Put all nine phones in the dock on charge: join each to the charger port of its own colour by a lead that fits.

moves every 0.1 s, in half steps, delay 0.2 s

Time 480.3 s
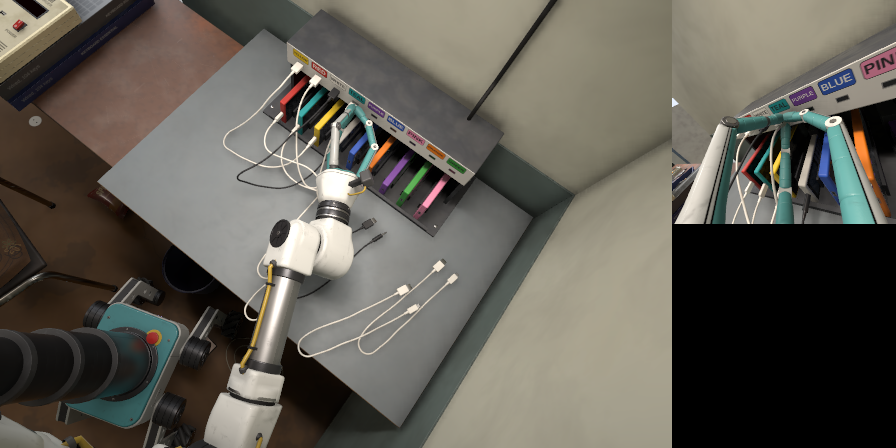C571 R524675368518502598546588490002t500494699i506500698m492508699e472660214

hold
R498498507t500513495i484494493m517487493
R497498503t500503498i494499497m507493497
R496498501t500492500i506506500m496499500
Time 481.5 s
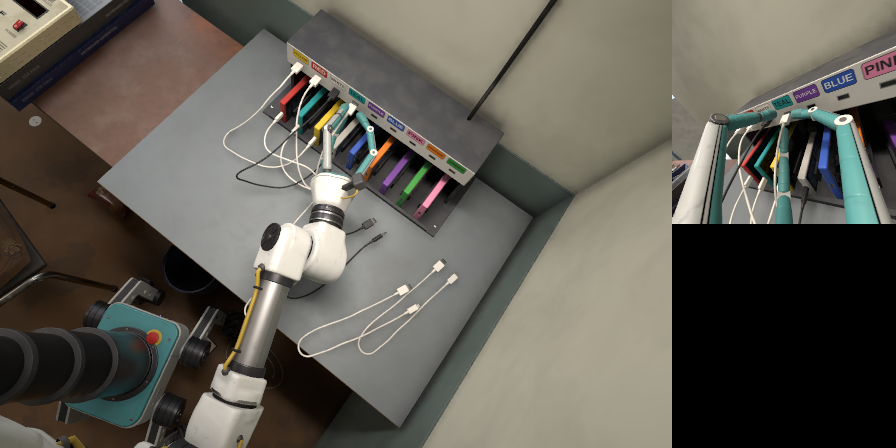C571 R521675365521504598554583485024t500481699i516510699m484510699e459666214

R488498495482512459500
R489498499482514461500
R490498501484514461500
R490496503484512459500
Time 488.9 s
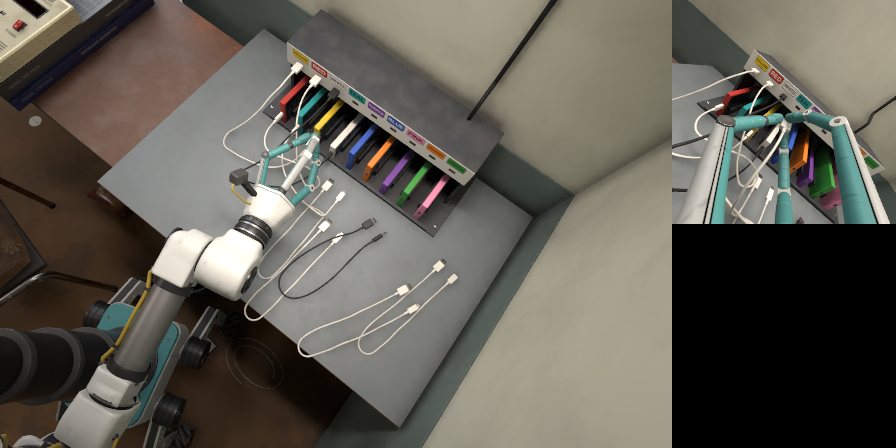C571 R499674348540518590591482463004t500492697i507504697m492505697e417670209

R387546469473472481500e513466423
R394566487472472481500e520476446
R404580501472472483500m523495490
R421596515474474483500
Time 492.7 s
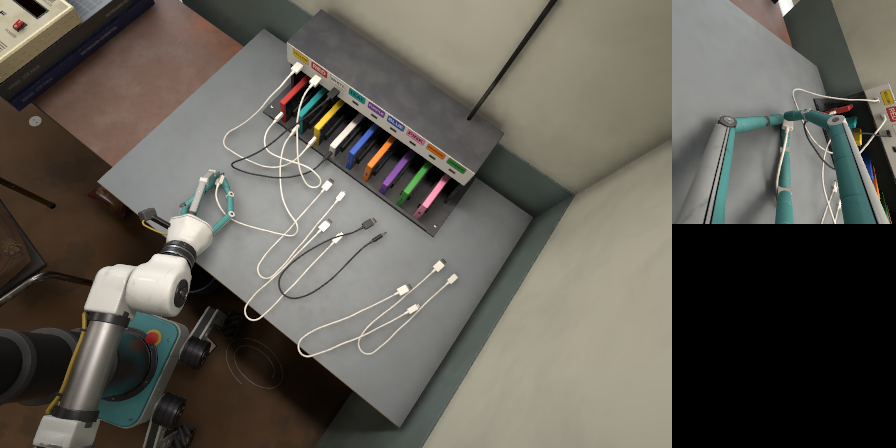C571 R455709345517544588589455505002t500494697i509501698m494505698e413665196

R501498502496498501500t500508497i483495494m515489493
R503496503492498502500t500497500i495503498m503495497e535502500
R506492505488498501500t500485502i508511501m489503500e542506502
R504490505484498503500t500482502i513513502m484506501e540506507
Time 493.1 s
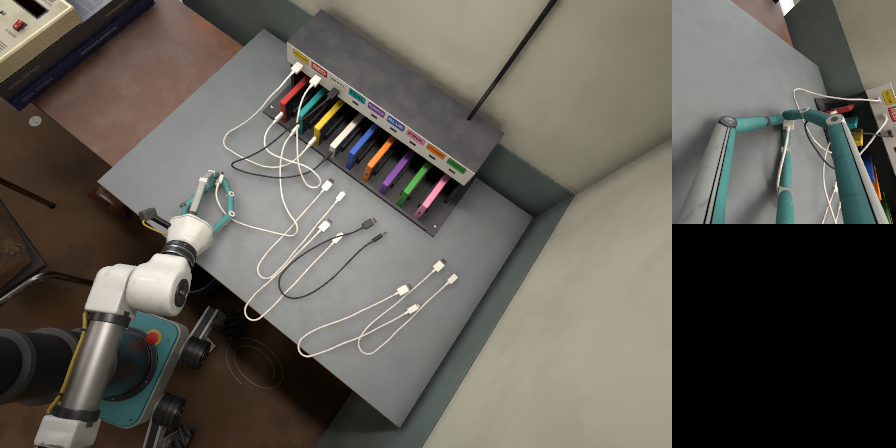C571 R455709345516545588589456507003t500494697i509498697m495506698e415665196

R503490503482500503500t500483503i513513503m484507502e534508511
R501494502480500504500t500486502i507505501m486506502e531508514
R501496502480500504500t500488502i501501500m489504502
R501496502480500504500t500489502m491502502
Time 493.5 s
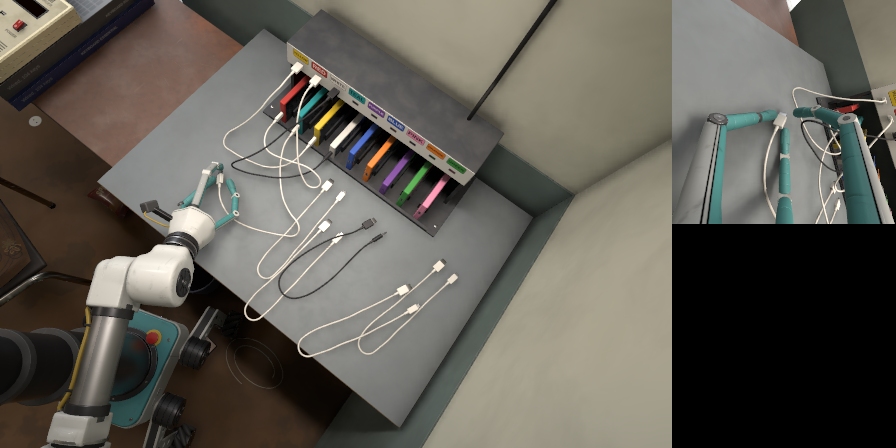C571 R456708345515553584590458510033t500479698i522513700m481512699e420666198

R501498502480500504500
R498498501480500504500t500501500i494497499m503496499
R498498501480500502500t500511498i486492496m513491496
R498496501480498502500t500517495i480489493m521487493
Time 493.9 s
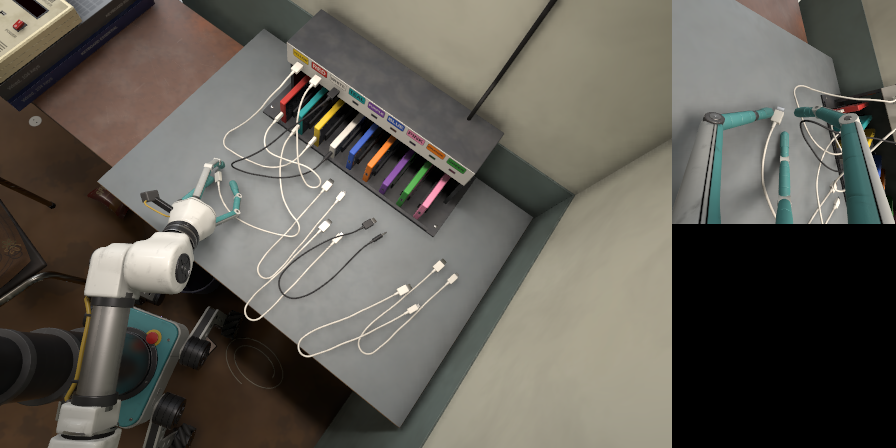C571 R456707345514561578591461514037t500475699i520512699m477514700e424668201

R498488499482498503500t500497501i506503501m497502501
R496482493485500505500
R491472476491500511500t500489503
R490466459497500518500t500502500i499499501m501499501
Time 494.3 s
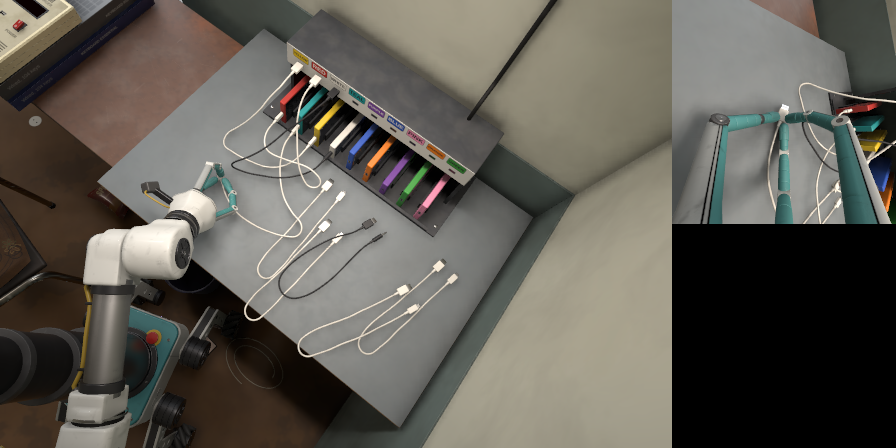C571 R456707344512569571591464519027t500478699i517510698m483510698e427669205

R492466450502500520500t500505500i497498501m503498501
R495468449503500518500m504498500
R495470449503500516500t500501500i498499500
R498472451502500514500t500506498i491495497m509495497
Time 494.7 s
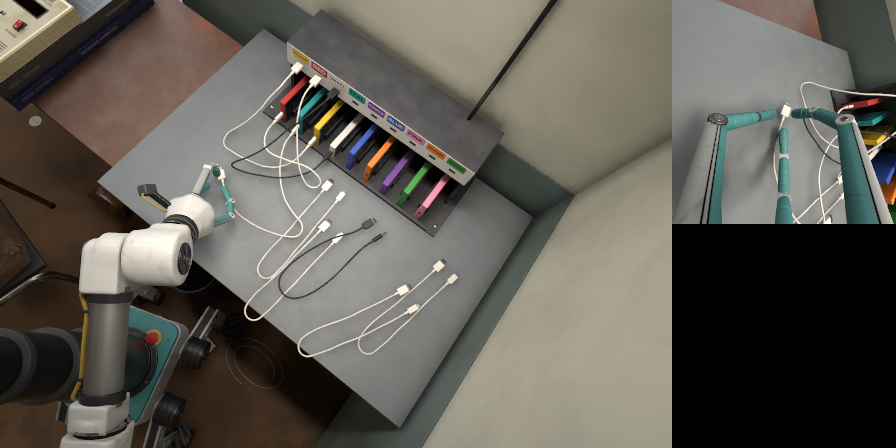C571 R455702338506570571595473519026t500481699i517509700m483510700e430667199

R497478455501500512500t500502499i497498499m503498499
R498486465501500510500t500507498i491495497m509495497
R498492478t500498502i504502502m496502502
Ri504503502
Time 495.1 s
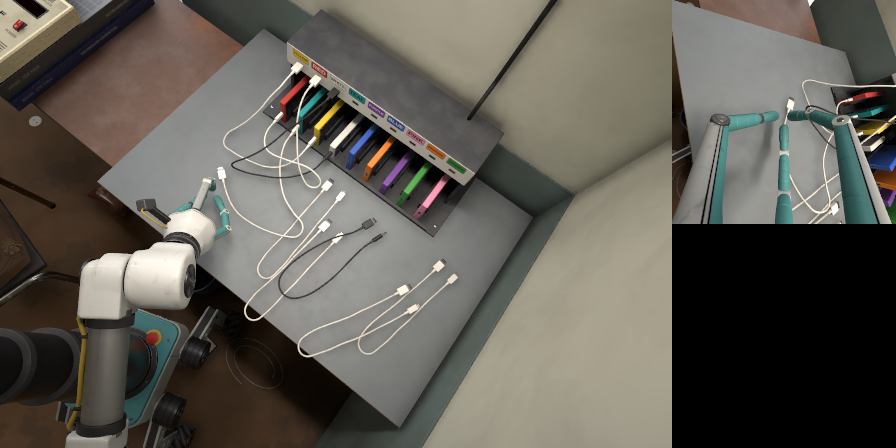C571 R454699330501570572596480518013t500485698i511506698m489506698e432663191

hold
Rt500499500
hold
hold
hold
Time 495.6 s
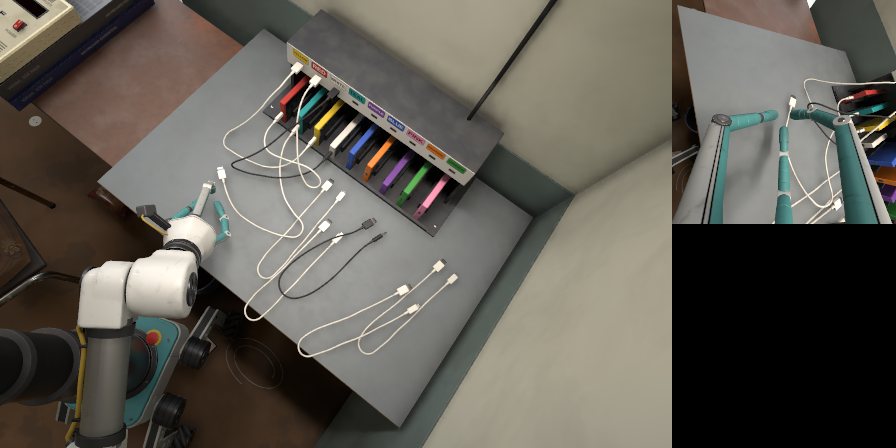C571 R454698329500570572596481518021t500483699i515509700m485508700e432662190

hold
hold
R499502502
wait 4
R506498507500490500500t500501500m501500500
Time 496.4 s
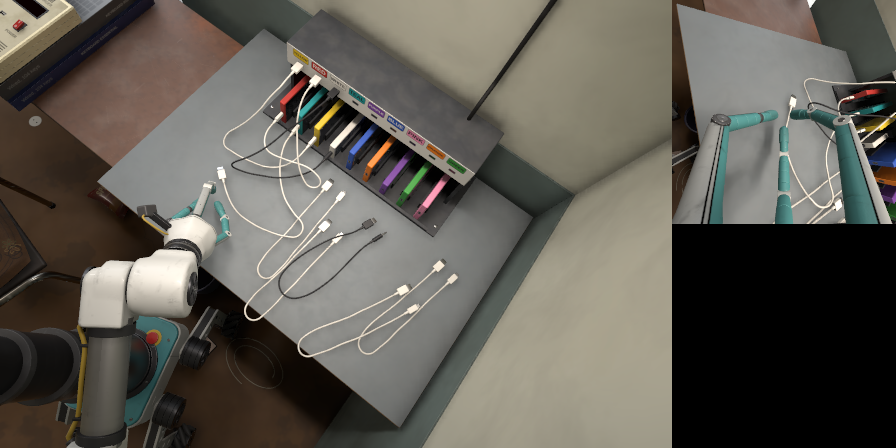C571 R454699329500570572596481518021t500483699i515509700m485508700e432662190

R512496513500480500500
R520496519500468500500
R526496524500462500500
R526496526500458500500
R527496528500456500500
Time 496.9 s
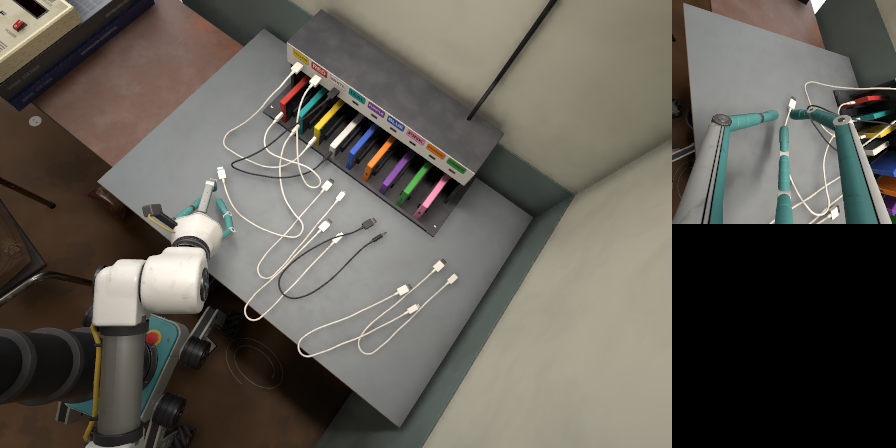C571 R456699331492569571594481529020t500484699i515509700m486508700e447660191

R527496528500456500500
R527494528500458500500
R523494522500464500500i500499500
R518494518500470500500
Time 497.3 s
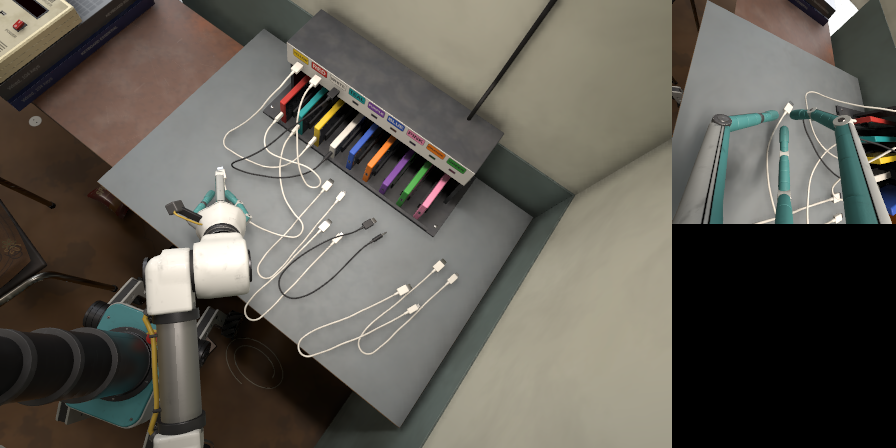C571 R459699335475569568584481550020t500484699i515509700m486508700e471652196

R510496512e563464521
Re537476512
R498498501500496500500
hold
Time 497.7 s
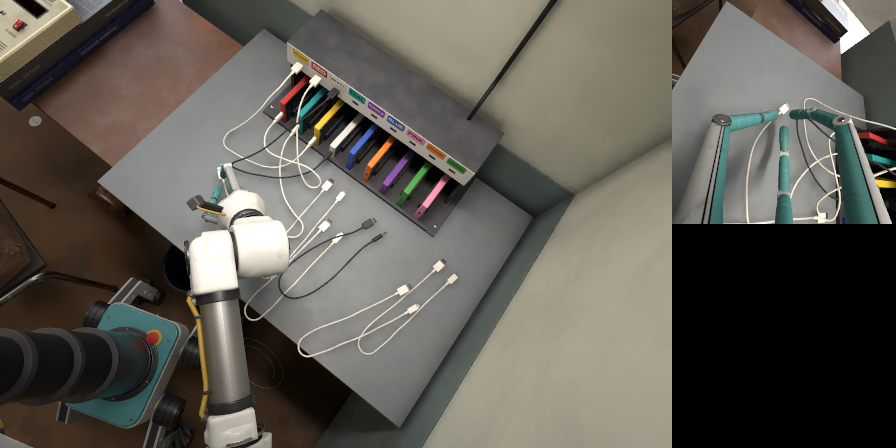C571 R461698338465569563576481563020t500484699i515508700m486508700e482647200

hold
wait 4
R498496499
hold
hold
